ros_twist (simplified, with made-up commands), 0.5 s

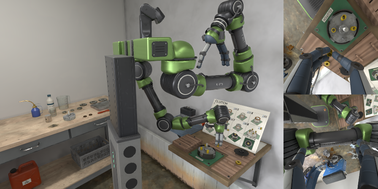R 261 -220 1487, 0 0 -100, 100 0 0, 126, tips 0 -75 146, 12 74 147, -12 74 147. L 470 -87 967, -1 -1 -100, 64 77 -1, 4, tips 0 11 145, 12 -10 146, -12 -11 147. Base. Camera -311 -839 1576, 34 90 -27, 93 -36 -4

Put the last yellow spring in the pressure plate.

right_twist: {linear: {x: 0.000, y: 0.001, z: 0.000}, angular: {x: 0.00, y: 0.00, z: 0.00}}
right_gripper: {position: 0.126}
right_thumb: {thumb_x: 0.000, thumb_y: 0.000, thumb_z: 0.000}
right_index: {index_x: 0.000, index_y: 0.000, index_z: 0.000}
right_middle: {middle_x: 0.000, middle_y: 0.000, middle_z: 0.000}
left_twist: {linear: {x: 0.005, y: 0.063, z: -0.084}, angular: {x: 0.01, y: 0.00, z: 0.08}}
left_gripper: {position: 0.001}
left_thumb: {thumb_x: 0.000, thumb_y: 0.000, thumb_z: 0.000}
left_index: {index_x: 0.000, index_y: 0.000, index_z: 0.000}
left_middle: {middle_x: 0.000, middle_y: 0.000, middle_z: 0.000}
cmd_vel: {linear: {x: 0.000, y: 0.000}, angular: {z: 0.000}}
